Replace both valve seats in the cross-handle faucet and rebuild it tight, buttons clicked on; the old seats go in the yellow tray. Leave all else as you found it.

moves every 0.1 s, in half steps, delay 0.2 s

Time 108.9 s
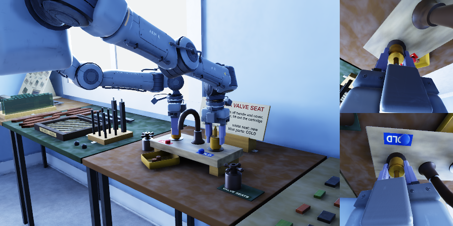C513 R539601546500600500427500568041e503517475 L502600583500600500465500406041e424530544

R498500501500610500500 L499502498500610500500
R498500501500610500500e477540488 L499502498500612500500
R498500501500610500500 L499502498502612499500
R498500501500610500500 L499502498502610499500
R500500500500610500500 L499502498500610500500
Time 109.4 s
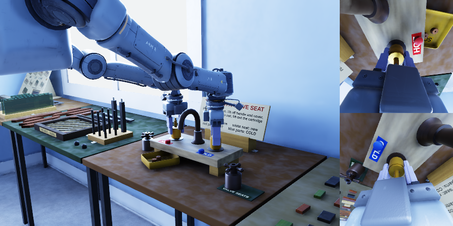C513 R539601546500600500522500598041e498527471 L502600583500600500401500485041e428519551

R500500500500612500500 L499502498500610500500
R500500500500610500500 L499502498500610500500e506490500
R498500501500610500500 L500502500500610500500e498502501
R498500501500610500500 L500502500500610500500
R498500501500610500500 L500502500500602500500e498500501
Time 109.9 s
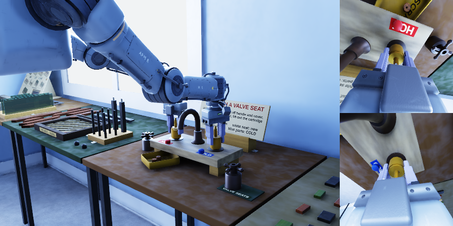C513 R539601546500600500596500530041e492534470 L502600583500600500437500578041e430513552

R500500500500610500500 L500500500500564500500
R500500500500610500500
R500500500500610500500
R500500500500602500500
R500500500500564500500
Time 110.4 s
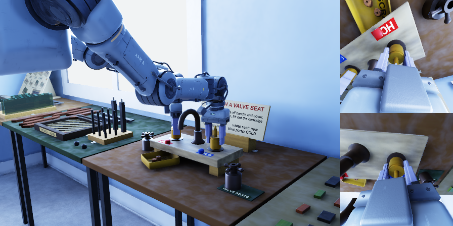C513 R539601546500600500573500432041e488534473 L502600583500600500492500600041e431513552

hold
hold
R500500500500500500511 L500502500500500500511
hold
hold
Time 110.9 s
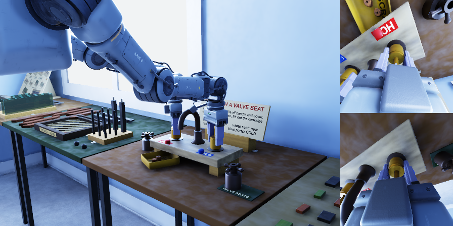C513 R539601546500600500542500409041e487532474 L502600583500600500492500600041e431513552

hold
hold
hold
R500500500500492500500 L500500500500492500500
R500500500500454500500 L502500499500454500500
R500500500500412500500 L502500499500412500500e488526497
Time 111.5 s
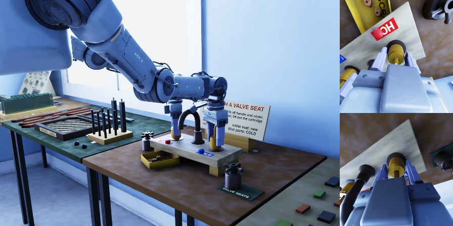C513 R539601546500600500542500409052e487532474 L502601583500600500491500600052e431513552

R500500500500392500500 L502500499500394500500
R499502498500390500500 L498502501500390500500
R500500500500392500500 L500500500500390500500
R500500500500392500500 L500500500500390500500
R500500500500392500500 L500500500502392499500
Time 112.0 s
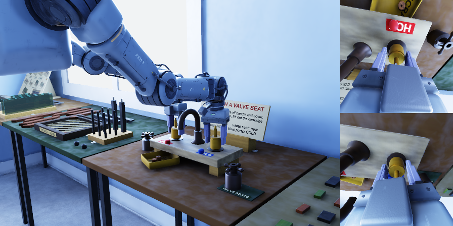C513 R539601546500600500593500464052e489534471 L502601583500600500425500566052e428519550

R500500500501390502500 L500500500500390500500
R500500500501390502500e519484503 L499500498500390500500
R503498501500392500500 L502500499501392502500
R500500500500392500500 L500502500500392500500
R500500500500392500500 L501500502500392500500
